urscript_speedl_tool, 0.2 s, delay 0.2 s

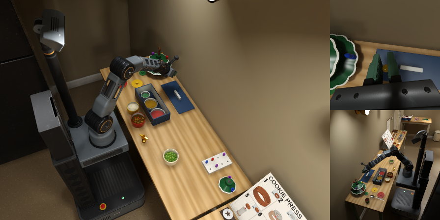R 129 1235 1273, 56 70 45, 67 -7 -74, 13. Base. Camera 1397, 5 79 61, 100 -6 0

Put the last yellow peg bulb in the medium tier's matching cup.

speedl(in_tool([0.030, -0.226, -0.027, 0.15, -0.12, -0.05]), a=5)
rq_move(232)
set_base([0.000, 0.000, 0.00])
